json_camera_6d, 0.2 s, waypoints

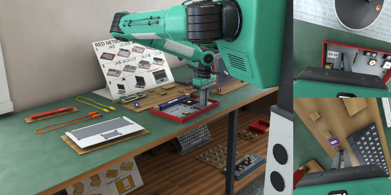R 263 -77 1843, 4 94 34, -39 -30 87, 11. L 254 23 1565, 3 94 33, -70 26 -66, 7. Base. Camera 582, -3 -94 -34
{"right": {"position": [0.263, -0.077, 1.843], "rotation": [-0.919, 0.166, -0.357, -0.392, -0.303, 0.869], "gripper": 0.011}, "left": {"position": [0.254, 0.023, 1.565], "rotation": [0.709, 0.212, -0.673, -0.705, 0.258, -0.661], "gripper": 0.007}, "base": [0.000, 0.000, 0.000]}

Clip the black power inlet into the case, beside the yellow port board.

{"right": {"position": [0.263, -0.077, 1.844], "rotation": [-0.919, 0.166, -0.357, -0.392, -0.302, 0.869], "gripper": 0.000}, "left": {"position": [0.254, 0.023, 1.566], "rotation": [0.709, 0.213, -0.672, -0.704, 0.258, -0.662], "gripper": 0.022}, "base": [0.000, 0.000, 0.000]}
